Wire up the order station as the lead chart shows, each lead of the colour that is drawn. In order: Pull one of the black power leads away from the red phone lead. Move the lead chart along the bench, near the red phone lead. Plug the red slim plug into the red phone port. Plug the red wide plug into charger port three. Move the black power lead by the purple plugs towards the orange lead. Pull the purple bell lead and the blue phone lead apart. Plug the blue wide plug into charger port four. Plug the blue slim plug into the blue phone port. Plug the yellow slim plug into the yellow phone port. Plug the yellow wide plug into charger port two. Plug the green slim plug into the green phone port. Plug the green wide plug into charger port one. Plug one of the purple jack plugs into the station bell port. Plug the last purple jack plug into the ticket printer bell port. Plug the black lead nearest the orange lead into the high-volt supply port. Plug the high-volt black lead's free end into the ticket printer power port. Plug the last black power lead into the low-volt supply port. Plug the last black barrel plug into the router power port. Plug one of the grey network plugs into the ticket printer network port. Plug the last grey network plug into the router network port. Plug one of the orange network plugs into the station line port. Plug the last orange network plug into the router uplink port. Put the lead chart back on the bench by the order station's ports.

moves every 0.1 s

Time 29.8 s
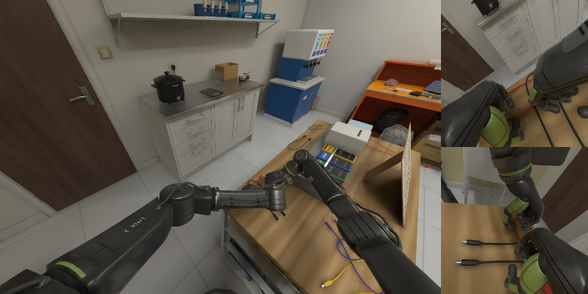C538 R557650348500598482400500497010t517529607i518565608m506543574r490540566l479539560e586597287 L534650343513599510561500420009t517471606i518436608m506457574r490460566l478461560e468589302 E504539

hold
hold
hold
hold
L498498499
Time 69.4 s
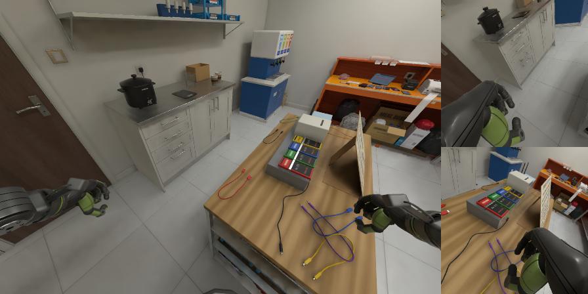C538 R595605302477597512547500588010t518529607i517565608m506544574r490540566l479539559e617597212 L410604312524597510537500407010t518471606i518436607m507456574r490460566l479461560e367544220 E504539

B500500427
B500500425
B500500423
B500500423
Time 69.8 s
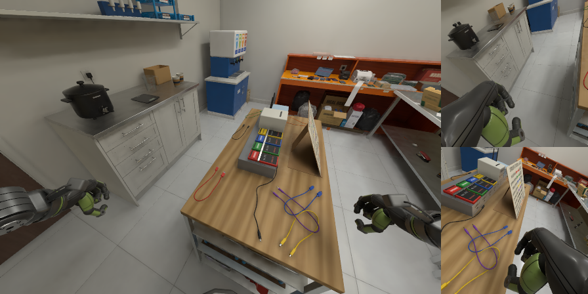C538 R595605302477597512547500588010t518529607i517565608m506544574r490540566l479539559e617597211 L410604312524597510537500407010t518471606i518436607m507456574r490460566l479461560e367544220 E504539

B500500426
B500500432
B500500439
B500500447
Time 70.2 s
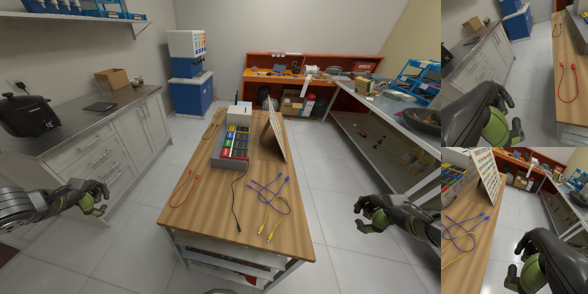C538 R595605302477597512547500588010t518529607i517565608m506544574r490540566l479539559e617597211 L410604312524597509537500407010t518471606i518436607m507456574r490460566l479461560e367544220 E504539

B500500456
B500500467
B500500478
B500500490
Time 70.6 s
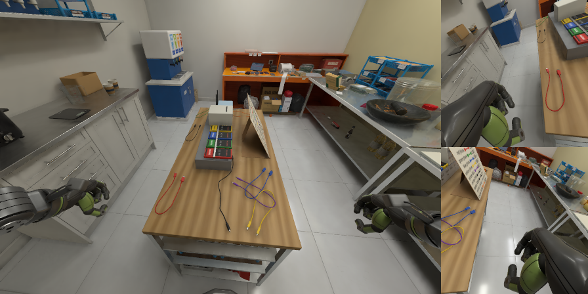C538 R595605302477597512547500588010t518529607i517565608m506544574r490540566l479539559e617597211 L410604312524597509537500407010t518471606i518436607m507456574r490460566l479461560e367544220 E504539

B500496498
B500487501
B500475501
B500465500
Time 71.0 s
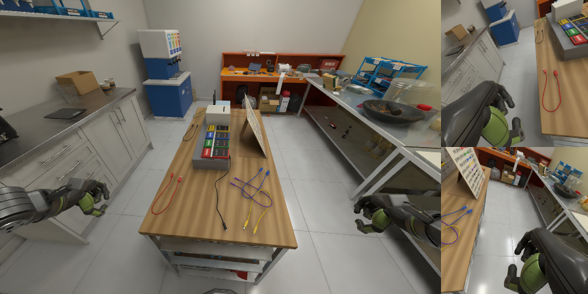C538 R596605302478597512547500588010t518529607i517565608m506544574r490540566l479539559e620597211 L411605312525596509537500407010t518471606i518436607m507456574r490460566l479461560e370544220 E504539

B500456500
B500449500
B500443501
B500440501
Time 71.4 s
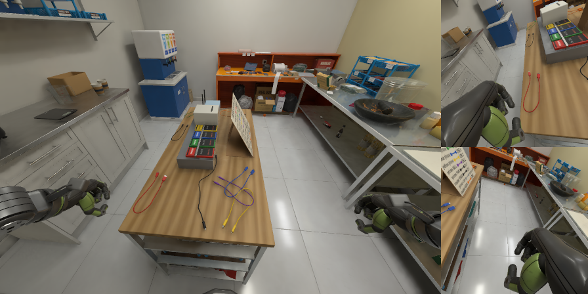C538 R596605302477597512547500588010t518529607i517565608m506544574r490540566l479539559e617597211 L410604312524597510537500407010t518471606i518436607m507456574r490460566l479461560e368544220 E504539

B500440501
B499442500
B499444500
L499500500 B500449500
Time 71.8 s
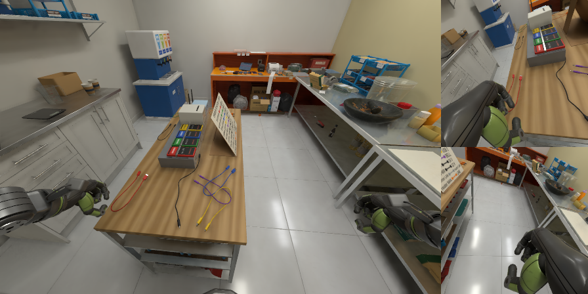C538 R595605302477597512547500588010t518529607i517565608m506544574r490540566l479539559e617597212 L409604312524597510537500407010t518471606i518436607m507456574r490460566l479461560e367544220 E504539

B500456500
B500466500
B500475500
B500486500
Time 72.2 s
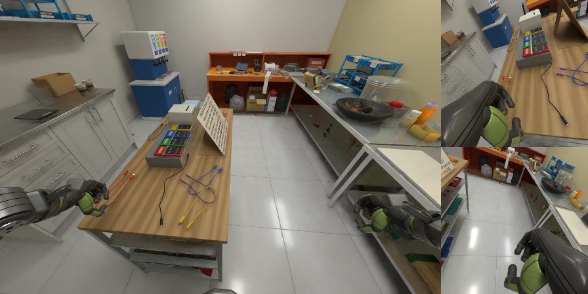C538 R594605302477597512547500588010t518529607i517565608m506544574r490540566l479539559e616596212 L409604312524597510537500407010t518471606i518436607m507456574r490460566l479461560e366543220 E504539

B500495502
B500498506
B500494512
B500489519
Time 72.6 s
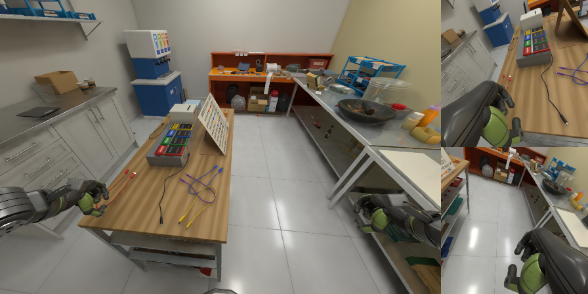C538 R596605302478597512547500588010t518529607i517565608m506544574r490540566l479539559e619597211 L410605312524597509537500407010t518471606i518436607m507456574r490460566l479461560e369544220 E504539

R505501500500500501500 B500485526
B501482532
B501478538
B501475544
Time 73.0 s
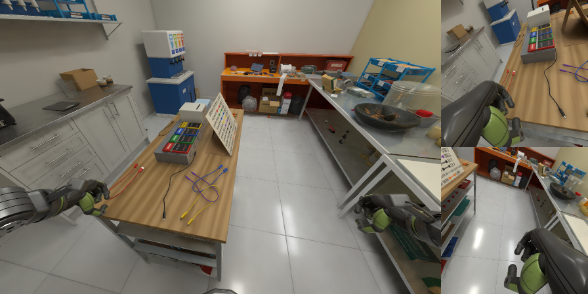C538 R596605302477597512547500588010t518529607i517565608m506544574r490540566l479539559e617597212 L410604312524597510537500407010t518471606i518436607m507456574r490460566l479461560e367544220 E504539

B501472550
B502469555
B502466561
B502464565
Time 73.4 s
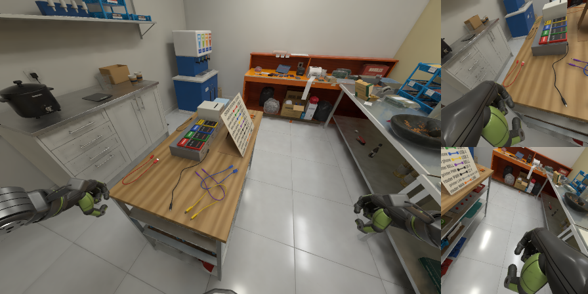C538 R596605302477597512547500588010t518529607i517565608m506544574r490540566l479539559e618597212 L410604312524597510537500407010t518471606i518436607m507456574r490460566l479461560e368544220 E504539

B502461569
B503459572
B503457576
B503456579
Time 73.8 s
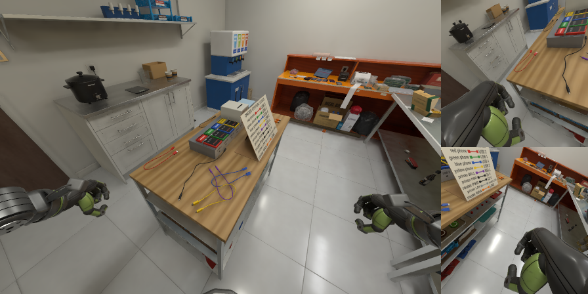C538 R595605302477597512547500588010t518529607i517565608m506544574r490540566l479539559e617597212 L410604312524597510537500407010t518471606i518436607m507456574r490460566l479461560e367544220 E504539

B503455581
B504454583
B504453584
B504452584
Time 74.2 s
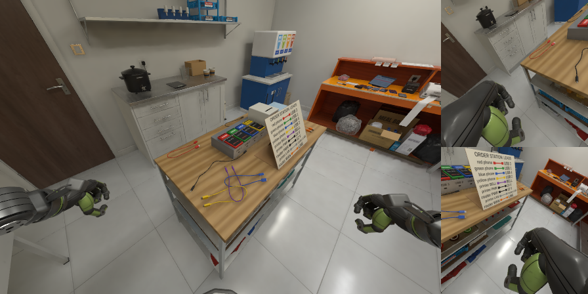C538 R595605302477597512547500588010t518529607i517565608m506544574r490540566l479539559e617597212 L410604312524597510537500407010t518471606i518436607m507456574r490460566l479461560e368544220 E504539

B503453583
B503453583
B504454582
R499500501 B504454582
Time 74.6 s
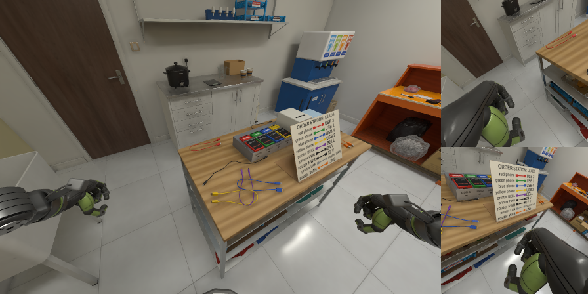C538 R595605303477597512547500588010t518529607i517565608m506544574r490540566l479539559e617597212 L410604312524597510537500407010t518471606i518436607m507456574r490460566l479461560e367544220 E504539

B503456579
B503457576
B503460572
B503462569
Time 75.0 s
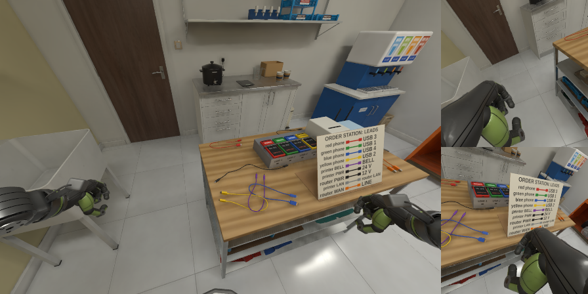C538 R595605302477597512547500588010t518529607i517565608m506544574r490540566l479539559e617597212 L410604312524597510537500407010t518471606i518436607m507456574r490460566l479461560e367544220 E504539

B502464565
B502466560
B501468555
B501472550
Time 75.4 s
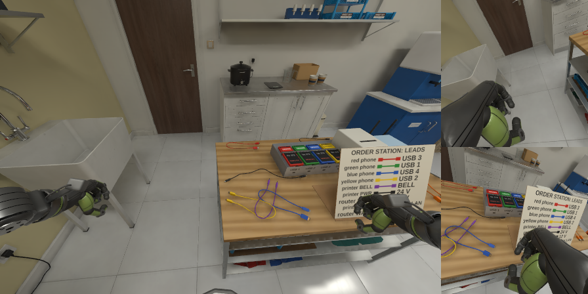C538 R595605302477597512547500588010t518529607i517565608m506544574r490540566l479539559e617597212 L410604312524597510537500407010t518471606i518436607m507456574r490460566l479461560e367544220 E504539

B501475544
B501479538
B501482532
B500486526
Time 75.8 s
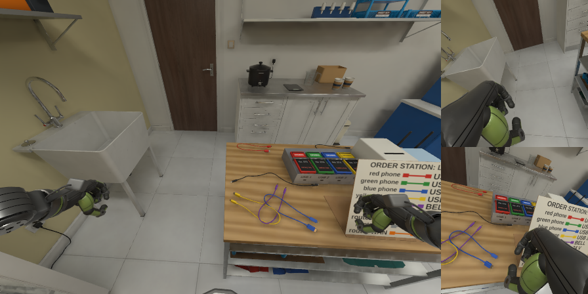C538 R595605302477597512547500588010t518529607i517565608m506544574r490540566l479539559e617597212 L409604312524597510537500407010t518471606i518436607m507456574r490460566l479461560e367544220 E504539

B500489519
B500493512
hold
B501497500
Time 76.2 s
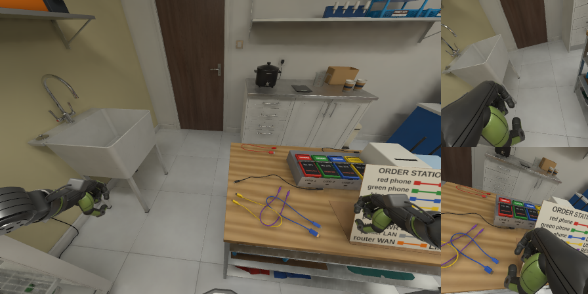C538 R595605302477597512547500588010t518529607i517565608m506544574r490540566l479539559e616597212 L409604312524597510537500407010t518471606i518436607m507456574r490460566l479461560e367544220 E504539

B502491496
B504483493
B505476490
B507468487
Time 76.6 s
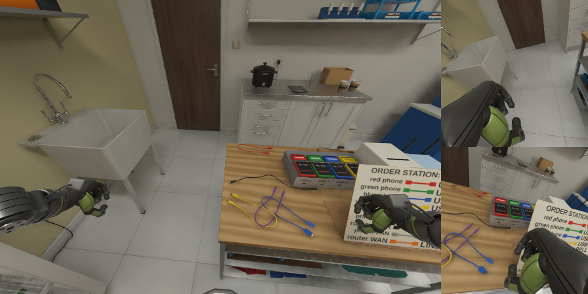C538 R596605302478597512547500588010t518529607i517565608m506544574r490540566l479539559e619597211 L410605312524596510537500407010t518471606i518436607m507456574r490460566l479461560e369544220 E504539

B508461484
B510455481
B511451479
B511446477
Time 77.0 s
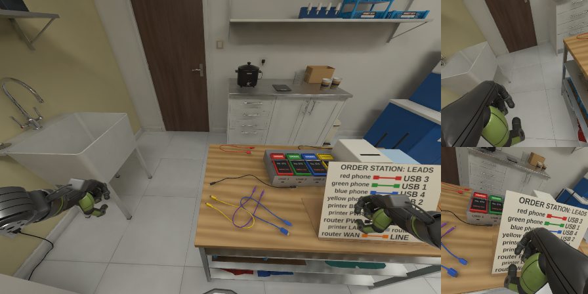C538 R596605302477597512547500588010t518529607i517565608m506544574r490540566l479539559e617597211 L410604312524597510537500407010t518471606i518436607m507456574r490460566l479461560e368544220 E504539

B512442476
B513438475
B513436474
B513434473
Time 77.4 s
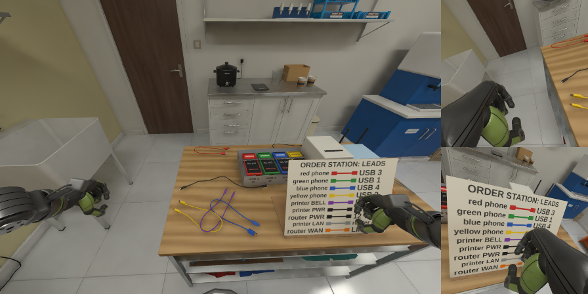C538 R596605302477597512547500588010t518529607i517565608m506544574r490540566l479539559e617597211 L410604312524597509537500407010t518471606i518436607m507456574r490460566l479461560e367544220 E504539

B513434472
B513435473
B513436473
B513438474
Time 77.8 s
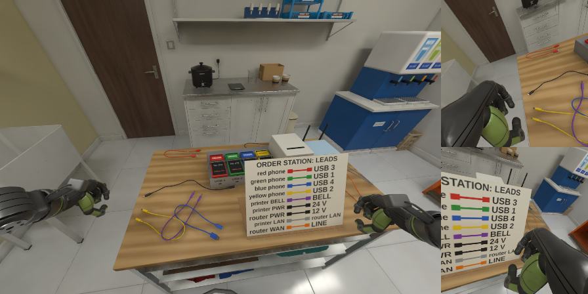C538 R595605302477597512547500588010t518529607i517565608m506544574r490540566l479539559e617597211 L410604312524597509537500407010t518471606i518436607m507456574r490460566l479461560e367544220 E504539

B512442476
B511445478
B511450479
B510456481
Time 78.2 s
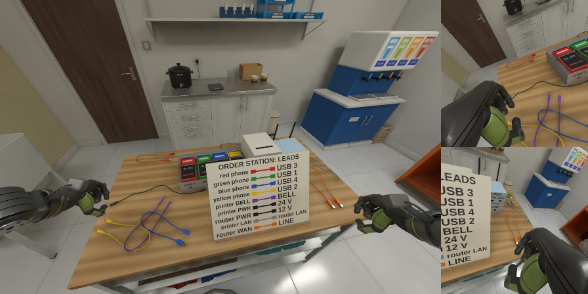C538 R595605302477597512547500588010t518529607i517565608m506544574r490540566l479539559e616597211 L409604312524597509537500407010t518471606i518436607m507456574r490460566l479461560e366544220 E504539

B508462484
B506468487
B505476490
B504483493
